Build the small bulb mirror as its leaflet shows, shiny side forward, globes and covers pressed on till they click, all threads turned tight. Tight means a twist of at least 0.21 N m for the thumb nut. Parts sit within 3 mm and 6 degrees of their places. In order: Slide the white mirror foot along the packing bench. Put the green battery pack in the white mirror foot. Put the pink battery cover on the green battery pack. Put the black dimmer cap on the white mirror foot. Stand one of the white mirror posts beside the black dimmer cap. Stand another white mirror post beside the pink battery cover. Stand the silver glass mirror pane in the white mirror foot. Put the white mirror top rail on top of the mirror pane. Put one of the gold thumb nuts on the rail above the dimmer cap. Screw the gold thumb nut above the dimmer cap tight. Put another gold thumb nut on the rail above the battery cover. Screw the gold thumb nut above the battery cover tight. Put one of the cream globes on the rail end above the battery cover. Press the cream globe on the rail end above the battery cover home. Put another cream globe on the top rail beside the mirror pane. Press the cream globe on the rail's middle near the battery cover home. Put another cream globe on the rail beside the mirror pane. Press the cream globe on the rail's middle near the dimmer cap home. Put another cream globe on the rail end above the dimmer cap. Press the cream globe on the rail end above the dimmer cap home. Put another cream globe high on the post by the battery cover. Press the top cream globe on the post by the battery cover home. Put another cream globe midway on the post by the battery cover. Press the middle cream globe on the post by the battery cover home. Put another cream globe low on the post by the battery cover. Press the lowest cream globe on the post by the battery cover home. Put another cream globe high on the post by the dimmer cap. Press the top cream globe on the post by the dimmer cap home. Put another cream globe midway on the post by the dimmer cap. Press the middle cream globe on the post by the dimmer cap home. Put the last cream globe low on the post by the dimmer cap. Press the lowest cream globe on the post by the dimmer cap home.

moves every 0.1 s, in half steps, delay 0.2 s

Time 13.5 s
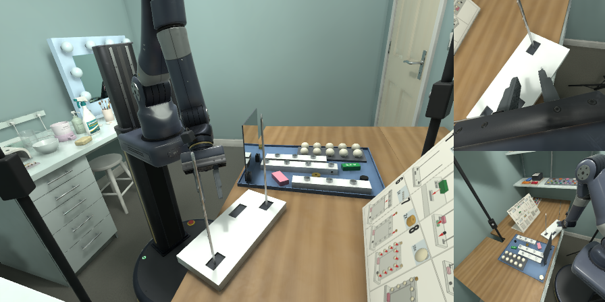C525 R482586374514574434402503482035e470460416

R551448583516468496500
R558450578513466495500
R565452575511464495500
R569454569511464495500
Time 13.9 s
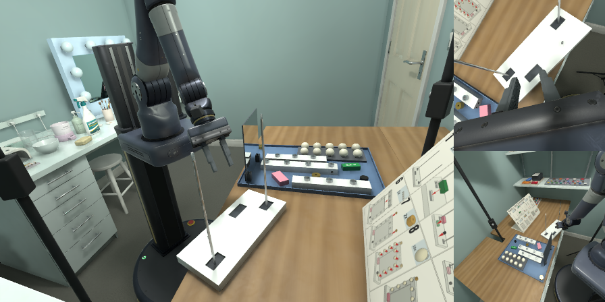C525 R492575392530581449408510462035e461447435

R576456564509462496500
R581458560508462499500
R585460560509462501500
R589462559510464503500
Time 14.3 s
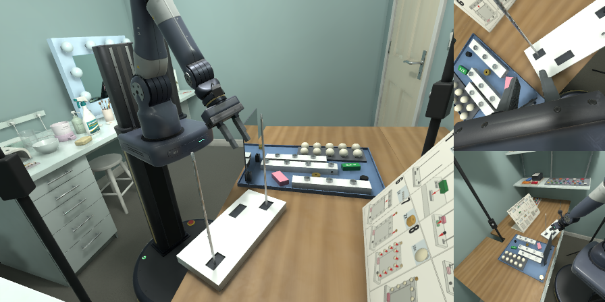C525 R507566407544583465422515439035e453441448

R596466556508462503500
R596474549507464506500
R599480546506466508500
R599486541505468511500
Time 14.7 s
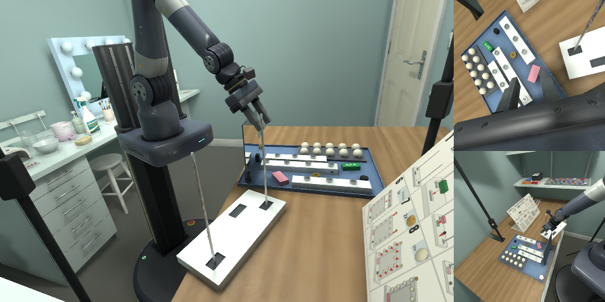C525 R526559419548586482441517421035e452440453

R601494536505470511500
R601504530505472513500
R599514524503472514500
R597524521502474516500
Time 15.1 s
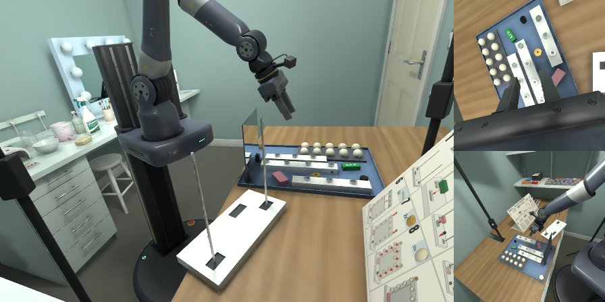C525 R548558428543590496459515410035e464444452

R593534516501478517500
R588544509499482518500
R581554503499484518500
R575564499499484518500
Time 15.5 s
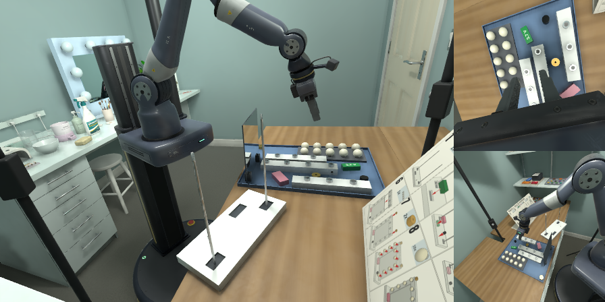C525 R569564432530595503474512404035e483455449

R566572492497486519500
R558580489497490519500
R549582488496492517500
R541584485494492518500
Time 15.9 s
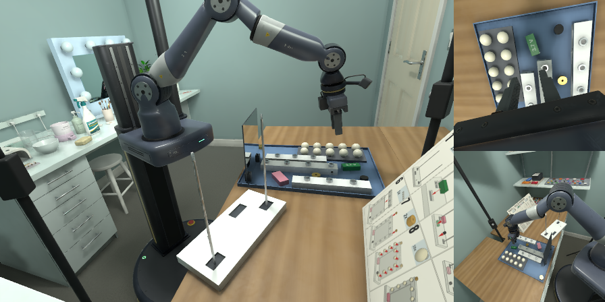C525 R585580432515599504483506402035e503475446

R531576485495494515500
R521564487496496510500
R513540490496498506500
R505516496
